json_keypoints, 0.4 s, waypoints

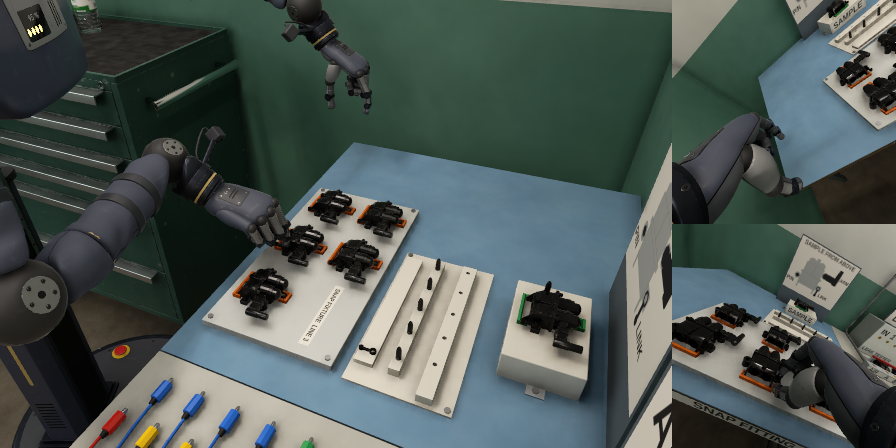R 430 -58 28, 34 9 -94, 86 -42 27, 5, tips 15 33 125, 15 62 126, 6 44 69, -10 41 61, -21 40 56. L 567 298 122, 1 0 -100, -91 42 -1, 45, tips 15 -6 124, 15 -87 125, 6 -44 74, -10 -40 66, -22 -39 60. Base. Camera 533 -740 552, 0 81 -59, 100 -1 -2
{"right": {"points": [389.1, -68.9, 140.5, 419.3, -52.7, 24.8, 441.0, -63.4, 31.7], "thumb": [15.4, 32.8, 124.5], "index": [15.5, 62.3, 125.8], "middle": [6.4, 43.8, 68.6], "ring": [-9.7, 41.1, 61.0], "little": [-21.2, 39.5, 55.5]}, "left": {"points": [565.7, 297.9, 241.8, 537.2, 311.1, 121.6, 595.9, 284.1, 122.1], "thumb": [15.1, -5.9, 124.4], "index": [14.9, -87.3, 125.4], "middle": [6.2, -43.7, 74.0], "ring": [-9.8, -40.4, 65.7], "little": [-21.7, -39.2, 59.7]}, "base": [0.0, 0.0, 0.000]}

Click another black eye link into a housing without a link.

{"right": {"points": [388.6, -69.1, 134.2, 420.8, -53.7, 19.2, 438.0, -62.4, 24.6], "thumb": [15.3, 37.7, 122.9], "index": [16.2, 56.7, 124.3], "middle": [6.3, 43.7, 69.3], "ring": [-9.8, 40.4, 60.9], "little": [-20.4, 39.0, 56.2]}, "left": {"points": [566.1, 298.3, 241.7, 537.8, 311.4, 121.5, 596.1, 284.5, 122.0], "thumb": [15.1, -6.0, 124.4], "index": [15.0, -87.4, 125.7], "middle": [6.3, -43.9, 73.7], "ring": [-9.9, -40.6, 65.3], "little": [-21.5, -39.2, 59.8]}}
